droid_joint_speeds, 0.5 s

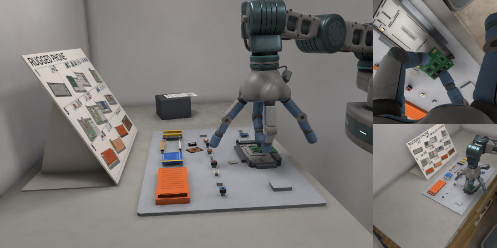R joints 96 -131 76 14 -60 90 -1, 424 186 55, 1 1 -100, -11 99 1, 32, tips 0 -25 157, 107 0 150, 0 25 157, -107 0 150. Torso joints 536. Camera 524 934 286, 9 -97 -24, -100 -8 -4

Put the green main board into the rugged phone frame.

[0.09, -0.03, 0.02, -0.02, -0.07, 0.00, 0.01, 0.90, 0.000, 0.000, 0.000, 0.000, 0.000, 0.000, 0.000, 0.000, 0.000, 0.000, 0.000, 0.000, 0.000]
